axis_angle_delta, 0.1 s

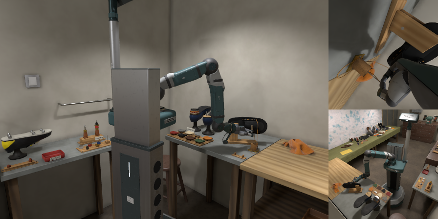R 438 -476 97, 7 -98 -17, 99 8 -7, 0, tips 17 39 106, 19 51 108, 6 45 64. Base. Camera -869 -701 495, 81 55 -19, 56 -83 0

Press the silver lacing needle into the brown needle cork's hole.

position: 0.0 0.0 0.0; rotation: -0.28 -0.33 0.90 0.2; thumb: 0.1 0.0 -0.1; index: 0.0 0.2 -0.2; middle: 0.0 0.0 0.0
base: 0.0 0.0 0.0
